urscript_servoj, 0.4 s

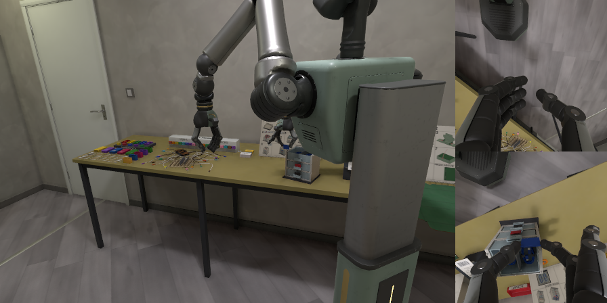R joints 104 21 -120 85 -70 9 125, 600 -169 211, 6 -10 -99, 88 47 1, 31, tips 0 -26 145, 23 91 139, 0 22 146, -23 91 138. L joints 153 -16 146 133 30 26 80, 398 331 335, 1 1 -100, -1 100 1, 15, tips 0 17 144, 23 -15 146, 0 -16 146, -23 -15 146. Torso joints 835. Base. Camera -567 639 659, 88 -36 -32, -39 -92 -4
servoj([1.8206, 0.3679, -2.0860, 1.4824, -1.2284, 0.1642, 2.1735]) # right
rq_move(193) # right
set_thumb([0.000, -0.026, 0.145]) # right
set_index([0.023, 0.091, 0.139]) # right
set_middle([0.000, 0.022, 0.146]) # right
set_ring([-0.023, 0.091, 0.138]) # right
servoj([2.6617, -0.2768, 2.5561, 2.3221, 0.5309, 0.4596, 1.3949]) # left
rq_move(224) # left
set_thumb([0.000, 0.017, 0.144]) # left
set_index([0.023, -0.015, 0.146]) # left
set_middle([0.000, -0.016, 0.146]) # left
set_ring([-0.023, -0.015, 0.146]) # left
set_torso([0.835])
set_base([0.000, 0.000, 0.0000])

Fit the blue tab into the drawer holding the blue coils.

servoj([1.8196, 0.3652, -2.0867, 1.4774, -1.2285, 0.1661, 2.1714]) # right
rq_move(223) # right
set_thumb([0.000, -0.022, 0.144]) # right
set_index([0.023, 0.095, 0.134]) # right
set_middle([0.000, 0.017, 0.145]) # right
servoj([2.6594, -0.2751, 2.5563, 2.3188, 0.5308, 0.4609, 1.3958]) # left
rq_move(223) # left
set_thumb([0.000, 0.018, 0.144]) # left
set_ring([-0.023, -0.016, 0.146]) # left
set_base([-0.029, -0.037, 0.0123])
